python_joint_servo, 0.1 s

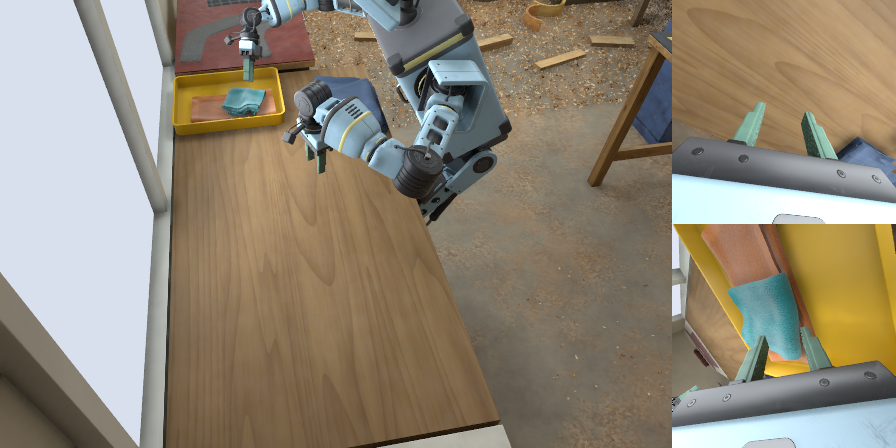R joints 100 59 -75 81 -64 65 -152, 591 -312 79, 17 62 -76, -22 -73 -65, 44. L joints 125 65 -78 114 -80 105 70, 443 330 215, 0 -1 -100, 33 -94 1, 50. Torso joints 382. Base. Camera 589 1409 1198, -12 -65 -75, -98 18 0
right.servo_j([1.751, 1.029, -1.314, 1.407, -1.118, 1.138, -2.649])
right.gripper.move(0.044)
left.servo_j([2.183, 1.136, -1.357, 1.994, -1.390, 1.832, 1.222])
left.gripper.move(0.050)
torso.move(0.382)
base.move(0.000, 0.000, 0.000)

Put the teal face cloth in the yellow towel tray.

right.servo_j([1.738, 1.016, -1.318, 1.408, -1.128, 1.118, -2.643])
base.move(0.000, 0.000, -0.001)
